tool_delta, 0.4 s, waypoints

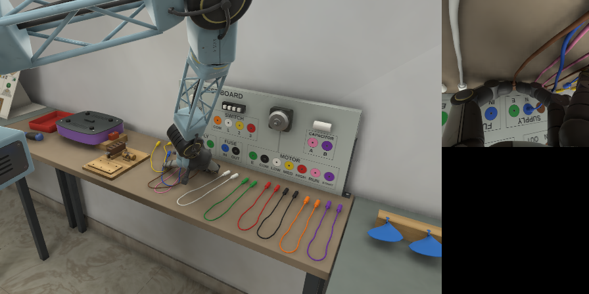R -63 590 993, 11 74 66, -95 -13 30, 5, tips 0 -17 157, 30 123 159, 0 11 160, -30 112 167. Camera 601, 1 45 89, 100 -2 0

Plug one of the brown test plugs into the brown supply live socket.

R489507469501499499495t500517490i500487510m500474483r500487508
